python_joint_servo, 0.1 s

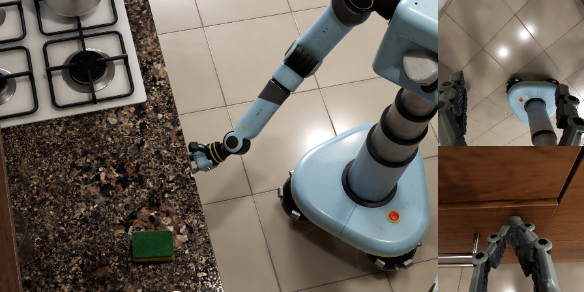R joints 7 16 50 -67 -27 -76, 461 -532 74, 60 -59 -53, -70 -71 -1, 0. L joints 52 0 65 0 -115 0, 615 241 401, 0 0 -100, 0 -100 0, 104. Torso joints 402. Camera 1255 -41 2103, -42 -18 -89, -51 86 6
right.servo_j([0.118, 0.276, 0.877, -1.162, -0.469, -1.319])
right.gripper.move(0.000)
left.servo_j([0.915, 0.000, 1.142, 0.000, -2.003, 0.001])
left.gripper.move(0.104)
torso.move(0.402)

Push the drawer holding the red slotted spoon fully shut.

right.servo_j([0.136, 0.282, 0.853, -1.168, -0.460, -1.312])
